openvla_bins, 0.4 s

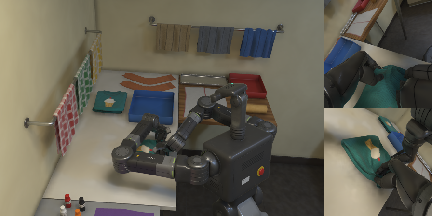R -5 267 1818, -6 81 59, -44 -55 71, 3, tips 16 48 123, 21 67 125, 4 66 125, -13 61 122, -27 63 110. L -1 195 1930, -7 85 51, -58 38 -72, 3, tips 15 -29 125, 20 -47 124, 3 -48 126, -13 -47 122, -28 -49 109. Base. Camera 1246, 4 -83 -55

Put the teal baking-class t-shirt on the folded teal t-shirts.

125 115 119 124 128 127 0 128 128 128 128 128 128 128 128 128 128 128 128 128 128 128 125 115 120 132 129 126 0 128 127 128 128 128 128 128 128 128 128 128 128 128 128 128 128 128 128
